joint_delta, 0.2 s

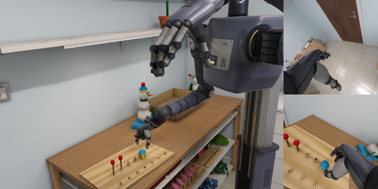R joints -22 16 -11 109 -26 -67 90, 362 -299 852, 18 10 -98, 49 -87 0, 34, tips 15 13 124, 15 80 125, 6 44 74, -10 40 66, -22 39 60. L joints 89 72 -49 114 82 -98 37, 471 351 1398, 0 0 -100, -100 0 0, 96, tips 15 12 123, 21 -106 124, 4 -106 125, -13 -107 122, -28 -104 102. Torso joints 894. Camera 694 764 1489, -29 -91 -30, -95 32 -5

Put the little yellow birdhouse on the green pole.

R509491497456487530514499i500500500m500500500r500500500l500500499 L500500500499500500499500
